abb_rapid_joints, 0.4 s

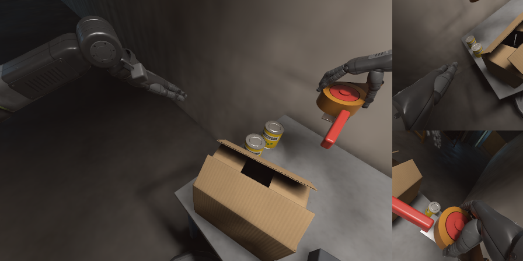R joints 87 59 -66 69 106 -82 -43, 536 -382 395, 0 0 -100, 60 80 0, 96, tips 16 -10 123, 21 108 123, 4 105 125, -12 100 122, -27 97 106. L joints 87 49 -70 109 84 -79 19, 450 155 367, -10 9 -99, -75 65 14, 30, tips 56 -104 74, 26 -143 97, 4 -153 102, -17 -145 98, -40 -122 85. Torso joints 374. Base. Head 5 47. Camera 74 5 705, 68 6 -73, 9 -100 0
T_ROB_R: MoveAbsJ [87.2,58.8,-65.9,68.7,106.1,-82.3,-42.8], vmax, fine, tool0;
T_ROB_R: g_MoveTo 96.0;
T_ROB_R: Set_thumb [16.4,-10.1,122.9];
T_ROB_R: Set_index [20.6,108.2,123.1];
T_ROB_R: Set_middle [4.1,104.6,125.4];
T_ROB_R: Set_ring [-12.5,100.0,122.0];
T_ROB_R: Set_little [-27.4,97.0,106.1];
T_ROB_L: MoveAbsJ [86.6,49.2,-70.4,109.4,84.0,-79.0,18.6], vmax, fine, tool0;
T_ROB_L: g_MoveTo 29.7;
T_ROB_L: Set_thumb [55.8,-103.6,74.1];
T_ROB_L: Set_index [26.5,-143.4,96.8];
T_ROB_L: Set_middle [4.2,-153.3,102.2];
T_ROB_L: Set_ring [-17.2,-144.6,97.6];
T_ROB_L: Set_little [-39.9,-122.5,85.4];
Set_torso [373.7];
Set_base [0.0,0.0,0.0];
Set_head [5.1,47.0];

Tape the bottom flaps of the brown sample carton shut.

T_ROB_R: MoveAbsJ [87.6,58.8,-66.0,69.8,105.8,-82.3,-41.7], vmax, fine, tool0;
T_ROB_R: g_MoveTo 86.5;
T_ROB_R: Set_thumb [11.2,4.1,123.7];
T_ROB_R: Set_index [18.4,85.6,128.4];
T_ROB_R: Set_middle [5.0,84.9,125.4];
T_ROB_R: Set_ring [-10.9,94.2,122.8];
T_ROB_R: Set_little [-27.6,98.4,105.3];
T_ROB_L: MoveAbsJ [86.3,50.2,-70.2,109.8,84.4,-78.7,18.2], vmax, fine, tool0;
T_ROB_L: Set_index [26.8,-142.8,97.4];
T_ROB_L: Set_middle [4.3,-152.6,102.6];
T_ROB_L: Set_ring [-17.2,-144.5,97.7];
T_ROB_L: Set_little [-40.0,-122.3,85.1];
Set_base [-5.0,34.0,-4.7];
